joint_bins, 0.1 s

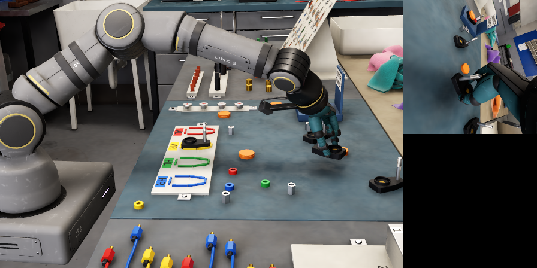R joints -33 50 -39 68 70 49 -96, 646 171 44, 28 -13 -95, 43 90 0, 18, tips 13 18 104, 13 61 105, 5 37 56. Torso joints 488. Base. Camera 557 -837 469, -16 92 -37, 99 16 -4

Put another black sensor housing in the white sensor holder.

96 126 103 149 113 112 176 11 128 128 128 128 128 128 128 128 128 127 128 128 128
